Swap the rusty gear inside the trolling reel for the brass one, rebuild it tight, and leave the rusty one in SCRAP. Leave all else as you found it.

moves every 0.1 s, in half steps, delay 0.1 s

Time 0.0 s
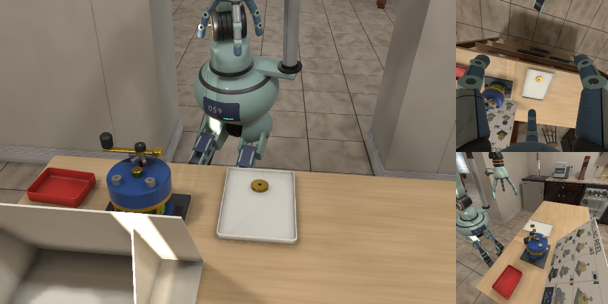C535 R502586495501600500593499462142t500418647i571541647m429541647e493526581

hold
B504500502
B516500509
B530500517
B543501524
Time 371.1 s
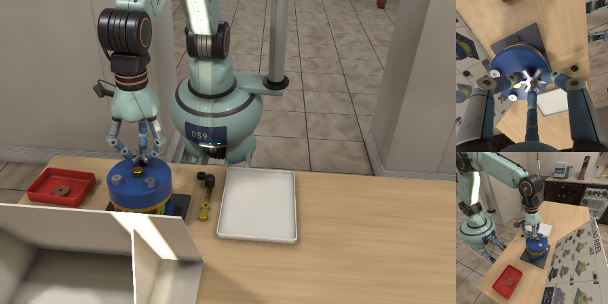C535 R455624430500600500586500552036t500474646i522513647m478513647e471540513

hold
hold
R500500500500518500500t500504500i495497500m504497500
R500500500500538500500
R500500500500560500500t500504500m504497500
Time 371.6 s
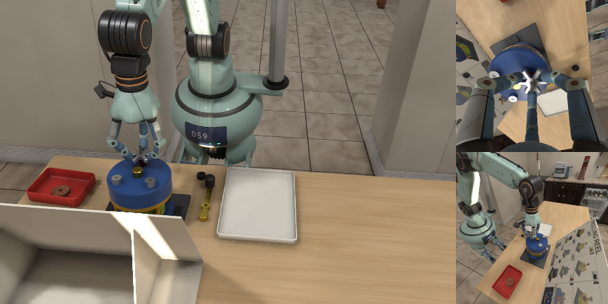C535 R455624430500600500588500547035t500475646i522512647m478513647e471540513

R500500500500580500500t500505500i494497500m505497500
R500502500498598500500i494497499m505497500
R500502500498608500500t500500499i498499499m503498500
R500502500500612500500t500504498i493497497m505496497
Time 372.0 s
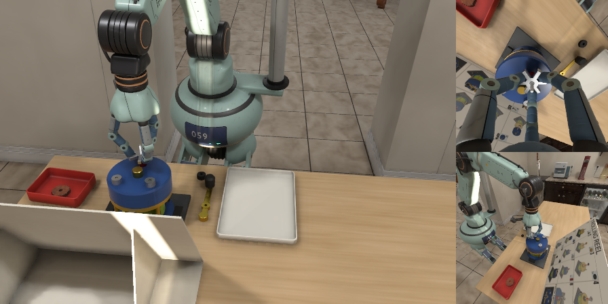C535 R455624430500600500600500491027t500479647i519510648m482511648e471540513

R500502500500612500500t500508496i489494494m510494494
R500500500500614500500t500511496i486492493m513492493
R500500500498614500500
R500500500498612500500
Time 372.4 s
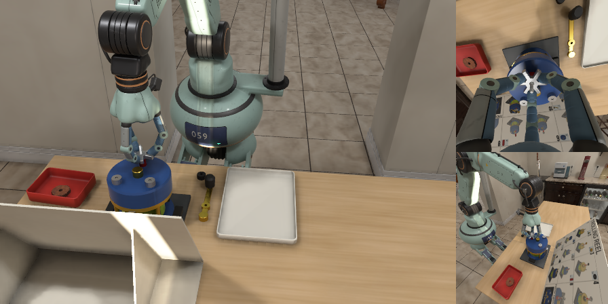C535 R455624430500600500558500418024t500479646i518509647m483510647e471540513

R500498500500612500500
R500498500500616500500
R500500500498614500500
R500500500498614500500
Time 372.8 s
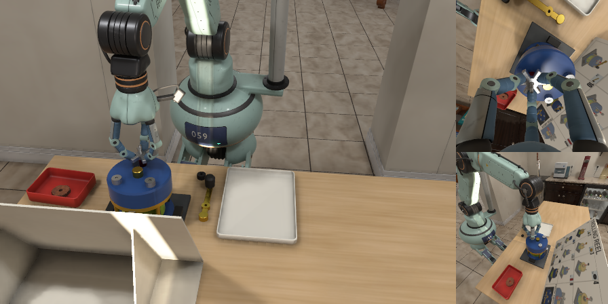C535 R455624430500600501477501403024t500480646i517509647m483510647e471541512

R500498500498614500500
R502500500498614500500
R502500500498614500500
R500498500500614500500
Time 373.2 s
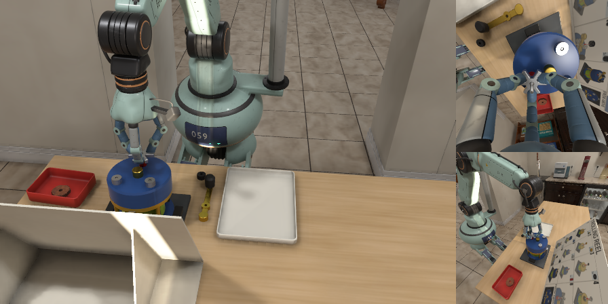C535 R455624430500600500411500455024t500480646i517510647m483510647e471540513

R500500500500614500500
R500500500498612500500
R502498500498612502500
R502500500498614502500
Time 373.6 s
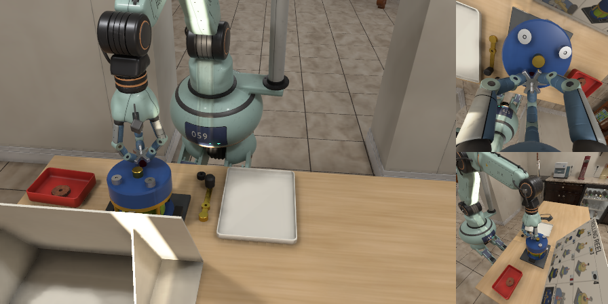C535 R455624430500600500408500538024t500480646i517510647m483510647e471540513

R500500500498616500500
R500500500498614500500
R500500500500604500500
R500500500500566500500
